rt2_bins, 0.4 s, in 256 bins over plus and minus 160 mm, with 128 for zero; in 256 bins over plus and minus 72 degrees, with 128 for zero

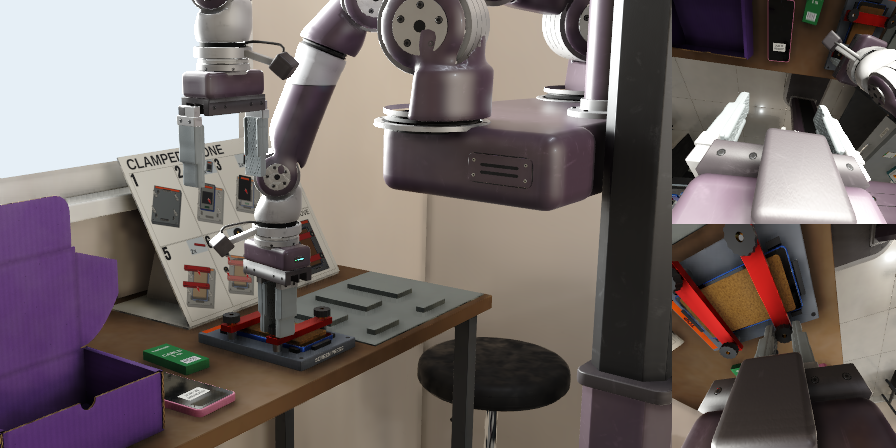R 371 116 52, 0 0 -100, -99 12 0, 24. L 311 270 303, 0 0 -100, 0 -100 0, 94. Base. Camera -544 1087 497, 62 -75 -22, -77 -64 0

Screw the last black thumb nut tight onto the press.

0 128 128 128 128 128 108 149 128 128 128 128 128 128 0 128 128 128
